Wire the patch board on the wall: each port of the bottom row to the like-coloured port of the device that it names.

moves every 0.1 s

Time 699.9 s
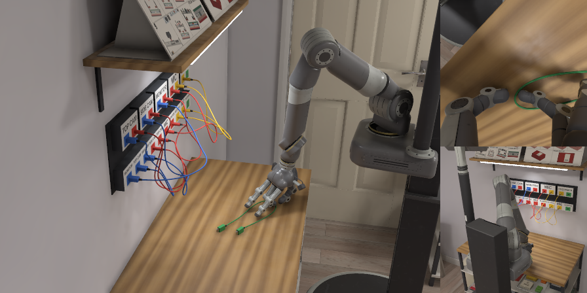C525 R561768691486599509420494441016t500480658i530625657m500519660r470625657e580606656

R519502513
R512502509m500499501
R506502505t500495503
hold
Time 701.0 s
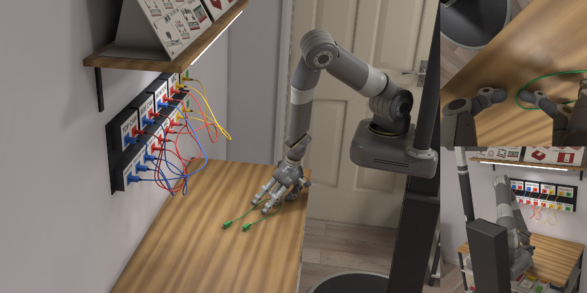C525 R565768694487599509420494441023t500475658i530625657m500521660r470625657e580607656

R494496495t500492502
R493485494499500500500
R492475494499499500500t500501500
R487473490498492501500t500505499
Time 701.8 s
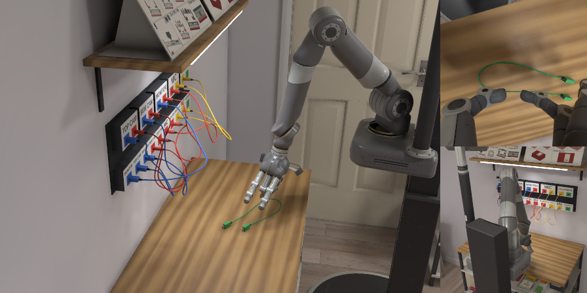C525 R549754682481598496451487414024t500475658i530625657m500522660r470625657e588592670

R455493465496456511500
R455493465497456513500
R454492465497458515500
R456494467498460517500
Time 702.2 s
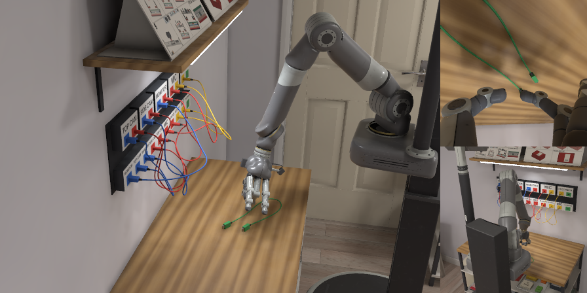C525 R527751664472592473525480405024t500475658i530625657m500522660r470625657e584596668

R458495469499463518500
R466499474499469516500e486517493
R474504480499478513500
R484509488499487509500
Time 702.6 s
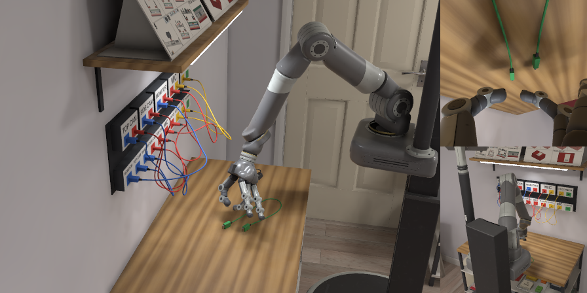C525 R513751653467586460565490425024t500475658i530625657m500522660r470625657e579603666

R492512495500494505500
R497509498
R500505499
R501502500
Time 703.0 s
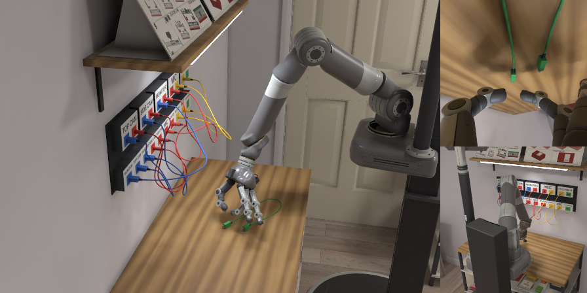C525 R512754652466585459568492427024t500475658i530625657m500522660r470625657e576607665

hold
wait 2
R500501500
R500503500
R499509499
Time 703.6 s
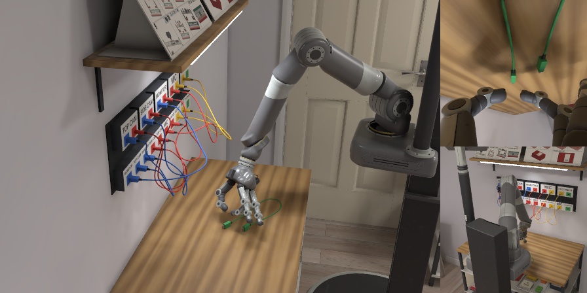C525 R512755652466585459568491427024t500475658i530625657m500522660r470625657e575608665

R499514498499499501500
R499518497
R499518498
R500516499
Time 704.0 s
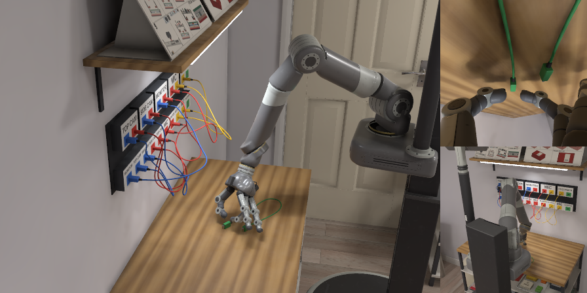C525 R511762651466584458568491428024t500475658i530625657m500522660r470625657e572614665

R500514500
R500512500
R500510500
R500506500
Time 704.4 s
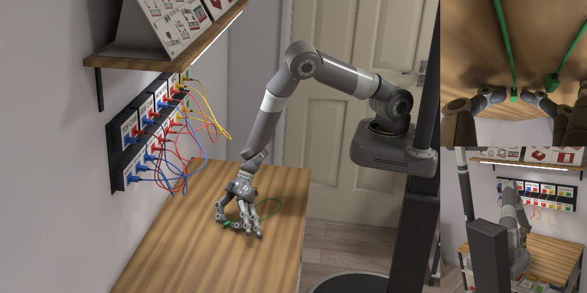C525 R511768651466584458568492428023t500476657i530625657m500522660r470625657e569618665

R501505500
Rt500499502
Ri500499501
hold
Rt500498503
hold
Ri500498501
Rt500502502i500499501m500496500
R502504499t500503501m500495500
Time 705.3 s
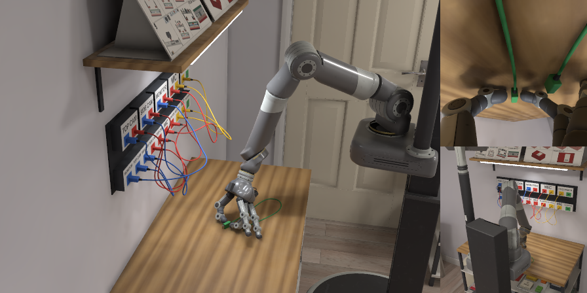C525 R511768651465584458568492428022t500477657i530625656m500522660r470625657e569618664

R503504499t500503501m500495500
Rt500503501i500499501m500495500
Rt500503501m500495500
Rt500503501m500495500
